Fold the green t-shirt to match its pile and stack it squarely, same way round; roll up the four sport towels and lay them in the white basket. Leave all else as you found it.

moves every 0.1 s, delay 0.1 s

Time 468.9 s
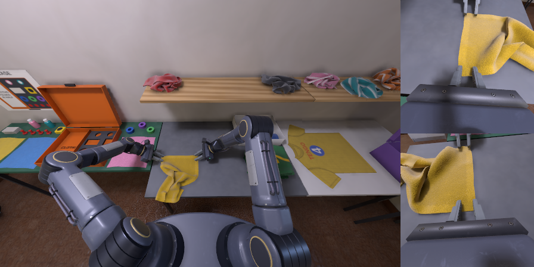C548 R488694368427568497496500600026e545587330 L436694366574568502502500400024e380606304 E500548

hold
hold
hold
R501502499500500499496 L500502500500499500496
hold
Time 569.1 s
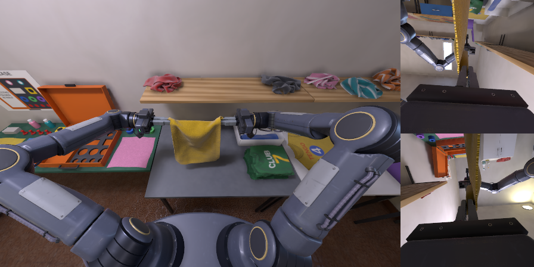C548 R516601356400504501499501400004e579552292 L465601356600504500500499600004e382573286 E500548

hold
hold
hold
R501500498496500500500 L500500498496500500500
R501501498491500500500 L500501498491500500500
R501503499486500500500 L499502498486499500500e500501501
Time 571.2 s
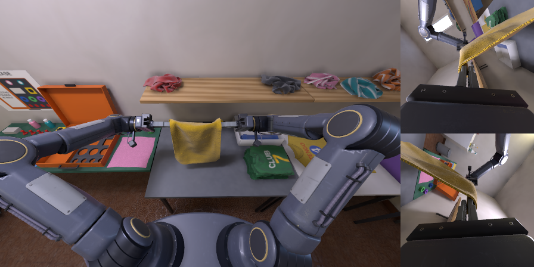C548 R517606355400504500497415448004e578553295 L464606355600503500497585553004e387568288 E500548

R501501499482501500500 L500501499482499500500
R502501498481501500500 L500501498482499500500
R502501498481501500500e495499502 L499501498481500500500
R501501499482501499500 L499500499482500500500
R500501499481500499500 L499501499482499500500
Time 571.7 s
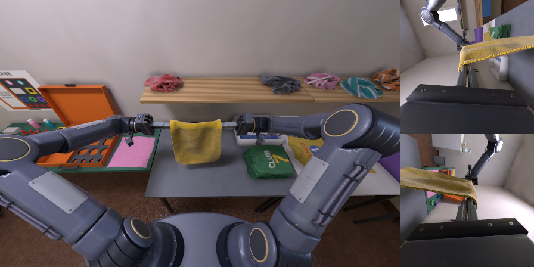C548 R517607355400504501496401483004e576552296 L464607355600503500497598517004e389567289 E500548

R501501499481500500500 L500501499481499500500
R501501499482501500500 L500501499481499500500
R501501499482501500500 L499500499482499500500
R501500499482501500500 L499500498482500500500
R501500499482501500500 L500501499482500500500
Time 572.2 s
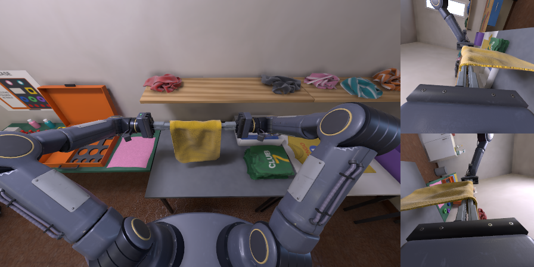C548 R517608355400504500496401515004e575553296 L464607355600503500497599485004e391565289 E500548

R502501499482501500500 L500502500482499500500
R502501499482500500500 L500502499482499500500e510494505
R501500499486500500500 L501501498485500500500e523486509
R501500499490501500500 L500500499490500500500e529482511
L499498499495500500500
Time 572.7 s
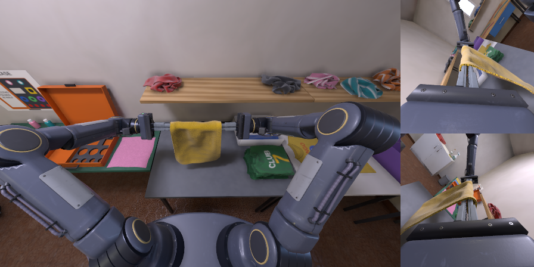C548 R517608355400504500497412547004e574552297 L464609355600503500497588453004e400559293 E500548

R501499499498500500500
hold
hold
hold
hold
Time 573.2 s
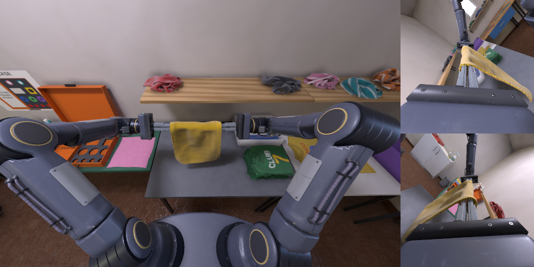C548 R517609355400504500497414550004e574553297 L464609355600503499497587450004e401559293 E500548

hold
hold
L500499499
hold
hold
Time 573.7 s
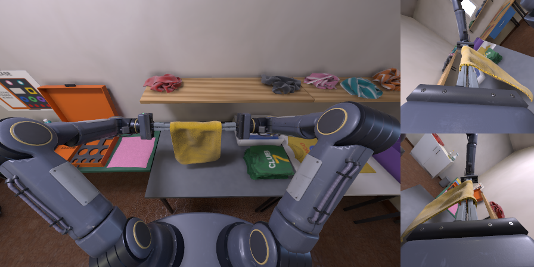C548 R517609355400504500497414550004e574553297 L464609355600503499497587450004e401559293 E500548

hold
hold
hold
hold
hold
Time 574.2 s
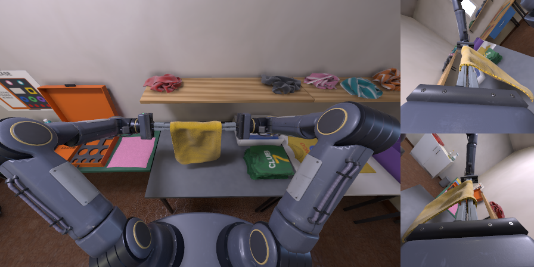C548 R517609355400504500497414550004e574553297 L464608355600503499497587450004e401559293 E500548

hold
R500506501 L499505502500500501500
R500512504500500499500 L499512505
R501518509 L499519509499500501500
R501521513500500499500 L499522513499499502500
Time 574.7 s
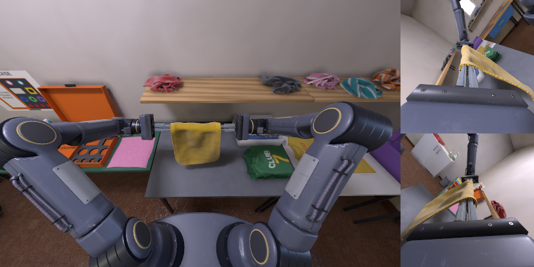C548 R517613357400505500496414550004e574555301 L464613358600505499496587450004e400562297 E500548

R500522516500500498500 L499521516500499502500
R500519517 L499518517500500502500
R500515518501501498500 L499516518500500502500
R500513520500501497500 L499514520500500503500e508513519
R499511523500500497500 L498512523500500503500e518509522
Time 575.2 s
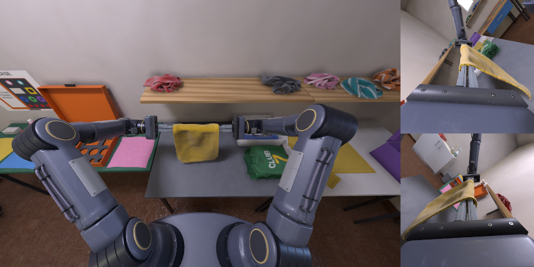C548 R517623367400508501493414550004e573564310 L464624368600509500492586450004e401570306 E500548

R499510524500500497500 L498509524500500503500e525507524
R500507521 L499506521e526505521
R501503515500500498500 L500503515500499502500e522504516
R501500507 L500501507e513502509
L499499501
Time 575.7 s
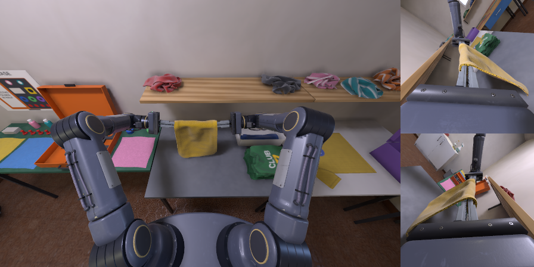C548 R516627377401512500489414550004e571570316 L463627378599512500489586450004e413572315 E500548

hold
hold
hold
hold
hold
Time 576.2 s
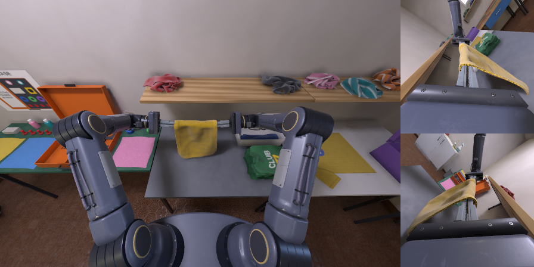C548 R516627377401512500489414550004e571570316 L463627378599512500489586450004e413572315 E500548

hold
hold
hold
hold
hold
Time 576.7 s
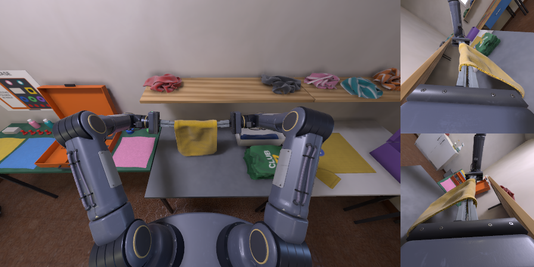C548 R516627377401512500489414550004e571570316 L463627378599512500489586450004e413572315 E500548

hold
hold
hold
hold
hold
